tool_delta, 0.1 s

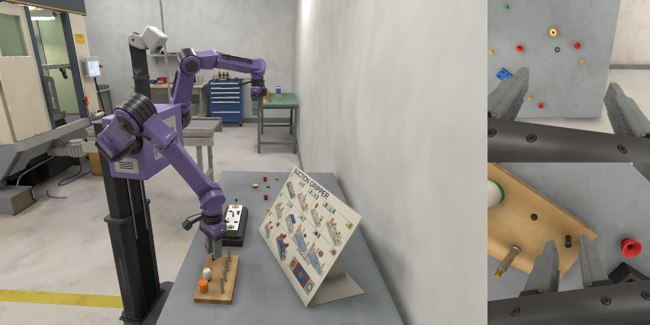R -113 643 901, -1 100 0, -63 -1 77, 28. L 65 290 1578, 0 100 0, 27 0 96, 94. Base. Camera 689, -1 34 94, 100 2 0

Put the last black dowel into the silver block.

R500500505500500500500 L500500500 B500500500
